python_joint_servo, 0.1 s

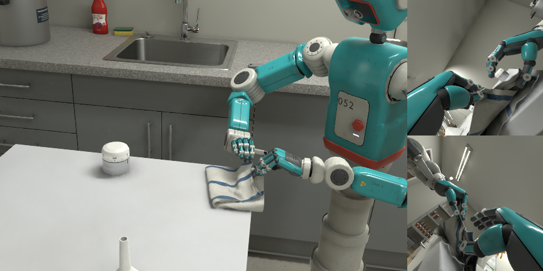R joints 47 51 -78 96 -133 -40 -170, 370 -48 961, 54 77 -34, 20 28 94, 34, tips 10 8 82, 14 53 83, 2 52 83, -8 52 81, -18 52 72. L joints 28 35 -44 110 28 -9 14, 386 -1 974, 57 -59 -57, -40 41 -82, 0, tips 13 -27 83, 16 -34 83, 3 -27 83, -8 -29 81, -18 -30 72. Torso joints 381. Camera 996 592 1452, -55 -71 -43, -80 60 4
right.servo_j([0.816, 0.898, -1.366, 1.677, -2.325, -0.690, -2.960])
right.gripper.move(0.034)
right.move_thumb(0.010, 0.008, 0.082)
right.move_index(0.014, 0.053, 0.083)
right.move_middle(0.002, 0.052, 0.083)
right.move_ring(-0.008, 0.052, 0.081)
right.move_little(-0.018, 0.052, 0.072)
left.servo_j([0.496, 0.612, -0.771, 1.925, 0.491, -0.161, 0.240])
left.gripper.move(0.000)
left.move_thumb(0.013, -0.027, 0.083)
left.move_index(0.016, -0.034, 0.083)
left.move_middle(0.003, -0.027, 0.083)
left.move_ring(-0.008, -0.029, 0.081)
left.move_little(-0.018, -0.030, 0.072)
torso.move(0.381)

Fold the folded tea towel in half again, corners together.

right.servo_j([0.817, 0.898, -1.367, 1.673, -2.326, -0.693, -2.957])
right.gripper.move(0.026)
right.move_thumb(0.010, 0.012, 0.082)
right.move_index(0.014, 0.047, 0.083)
right.move_middle(0.002, 0.046, 0.083)
right.move_ring(-0.008, 0.047, 0.081)
right.move_little(-0.018, 0.047, 0.072)
left.move_thumb(0.012, -0.046, 0.076)
left.move_index(0.013, -0.023, 0.078)
left.move_middle(0.003, -0.024, 0.081)
left.move_little(-0.018, -0.031, 0.072)
